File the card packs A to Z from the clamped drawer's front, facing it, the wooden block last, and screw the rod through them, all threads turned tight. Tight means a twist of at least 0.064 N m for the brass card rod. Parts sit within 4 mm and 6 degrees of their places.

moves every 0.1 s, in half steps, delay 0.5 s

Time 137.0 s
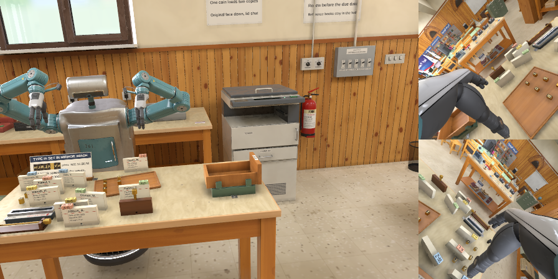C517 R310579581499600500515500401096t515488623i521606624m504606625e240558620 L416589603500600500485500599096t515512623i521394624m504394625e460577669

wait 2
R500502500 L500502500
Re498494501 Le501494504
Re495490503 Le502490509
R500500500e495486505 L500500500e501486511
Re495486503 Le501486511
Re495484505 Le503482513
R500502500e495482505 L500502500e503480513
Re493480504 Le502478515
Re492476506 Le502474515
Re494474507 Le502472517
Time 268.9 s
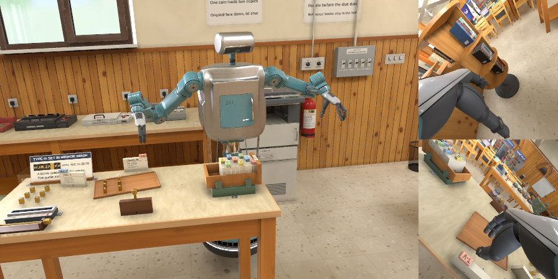C517 R410616628500600500520500402036t515521625i521572625m504572626e419603709 L662605654500600500433500575096t515512623i521394624m504394625e657582742

hold
hold
hold
R500506500t500501500m500499500
R499536498t500503500i500499500
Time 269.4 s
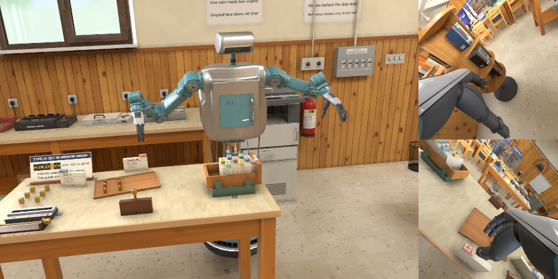C517 R408616632500600500516500401036t515521625i521572625m504572626e420603714 L661605649500600500436500577096t515512623i521394624m504394625e660582735

R497568497t501509498i499495499m500497499
R496582499t500502500i500499500m500499500
R496578499500502500500t500508498i500495499m500496499
R499564498t499497501i500500501m500499500
R501548498
R500526500t500496501
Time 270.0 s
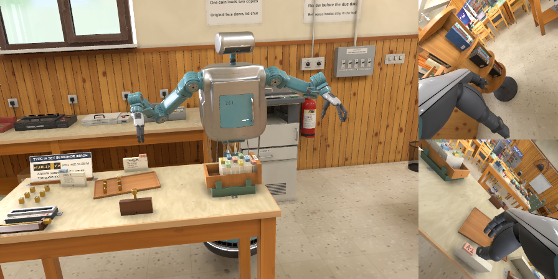C517 R408621631500600500516500401033t515523624i521572625m504571626e422605715 L661605649500600500436500577096t515512623i521394624m504394625e660582735

hold
hold
Rt500503500i500495499m500498500
Rt500505500i500493499m500495500
Rt500505500i500494500
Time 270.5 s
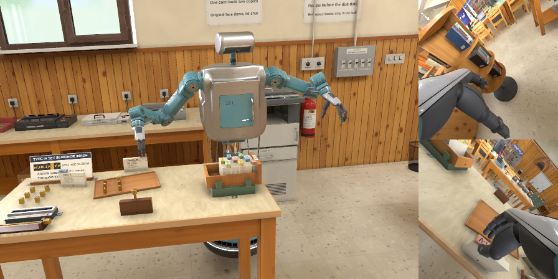C517 R407638631500600500515500401028t515525624i521569626m504569625e428609717 L661605649500600500436500577096t515512623i521394624m504394625e660582735

Rt500505500i500496500m500495500
Rt500504500i500496500m500495500
Rt500504500i500495500m500495500
Rt500499500i500499500m500495500
Rt500504499i500498499m500499500
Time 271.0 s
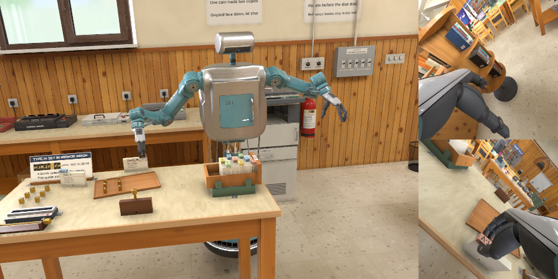C517 R407638631500600500515500401022t515528624i521564625m504566625e428609717 L661605649500600500436500577096t515512623i521394624m504394625e660582735

Rt501513496i500494497m500498498
Rt502520493i499490496m500496497
Rt502521493i499488496m500495497
Rt502519494m500494498
hold
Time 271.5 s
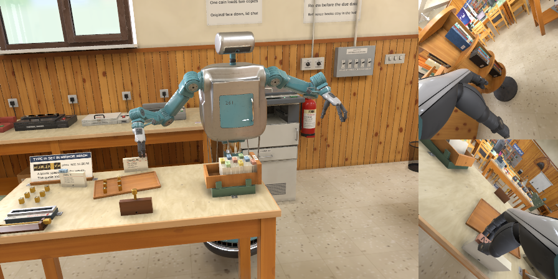C517 R407638631500600500515500401016t515529625i521560626m504560626e428609717 L661605649500600500436500577096t515512623i521394624m504394625e660582735

hold
hold
R500470500
R500436500
R500412500
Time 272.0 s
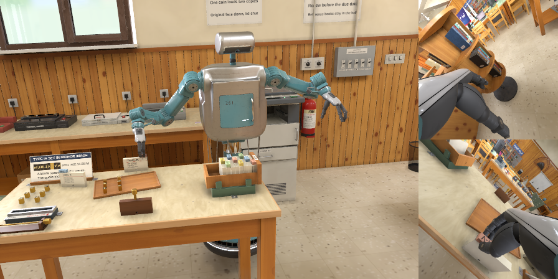C517 R407638631500600500515500401013t515533624i521560625m504561625e428609717 L661605649500600500436500577096t515512623i521394624m504394625e660582735

R505402497500498500500
R518404488500490500500
R533416478498480499500
R553444464498470501500
R570470454498466501500
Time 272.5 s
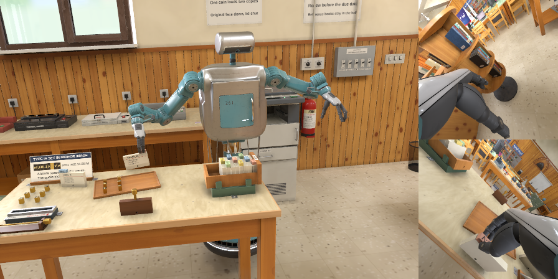C517 R407630631500600500515500401013t515533624i521560625m504561625e425607717 L661605649500600500436500577096t515512623i521394624m504394625e660582735

R577488450498464501500
R578496448498462501500
R578500448498462501500
R579500451498464501500
R579498451498464501500t501518494m501493497
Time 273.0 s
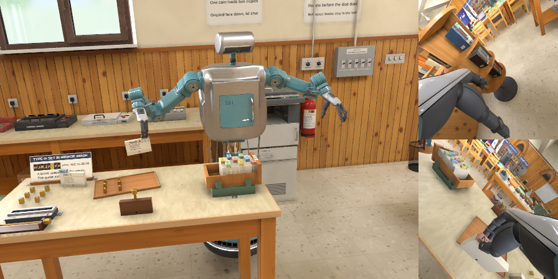C517 R416610626499600499531499405013t515533624i521560625m504561625e416599709 L661605649500600500436500577096t515512623i521394624m504394625e660582735

R582498449496462501500
R582498449496462499500
R581500451498462499500e490456427
R580500455498464501500e502466422
R578500457496466501500e519492420
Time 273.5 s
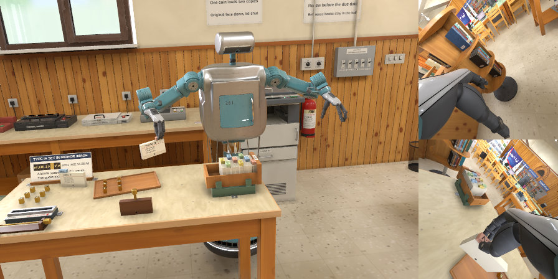C517 R438609611498600497563499422013t515533624i521560625m504561625e408591692 L661605649500600500436500577096t515512623i521394624m504394625e660582735

R578498455496464499500e539520415
R583498454496464499500
R587498455496462501500
R586498457496462501500
R584498456498464501500
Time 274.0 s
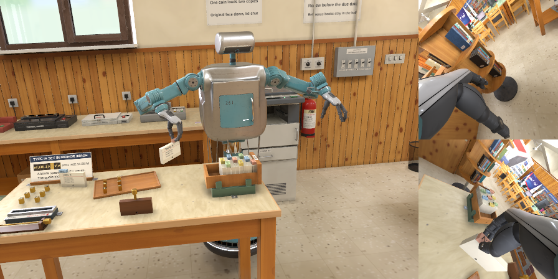C517 R459609599498600495585499447013t515533624i521560625m504561625e407581673 L661605649500600500436500577096t515512623i521394624m504394625e660582735

R584498458498464501500
R583498460496464501500
R578498463496466501500
R569498467498470501500
R557498474498476501500
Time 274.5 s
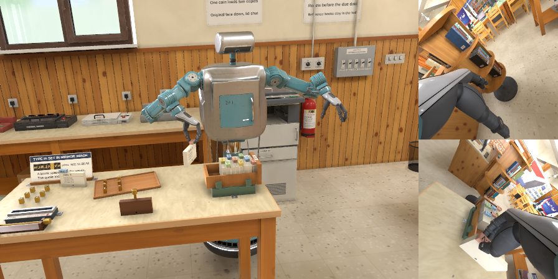C517 R479609588500600493597499475013t515533624i521560625m504561625e421588654 L661605649500600500436500577096t515512623i521394624m504394625e660581735

R533498484498486499500
R512498495
R500500500
hold
hold
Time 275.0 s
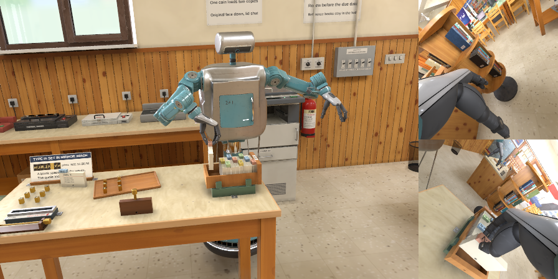C517 R499609578501600491600500505013t515533624i521560625m504561625e440587636 L661605649500600500436500577096t515512623i521394624m504394625e660581735

R504506499497498495500
R509514498494498490500
R507528498
R502540499
R500554500
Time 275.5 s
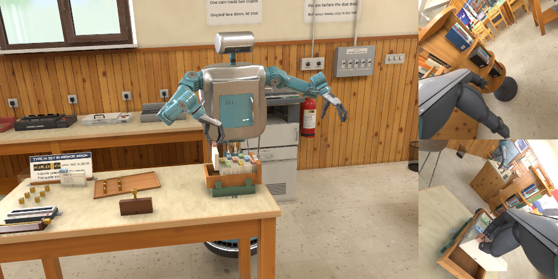C517 R501609577501600491600500509013t515533624i521560625m504561625e445586633 L661605649500600500436500577096t515512623i521394624m504394625e660582735

R500556500
R500548500
R500534500
R506520502
R510510501
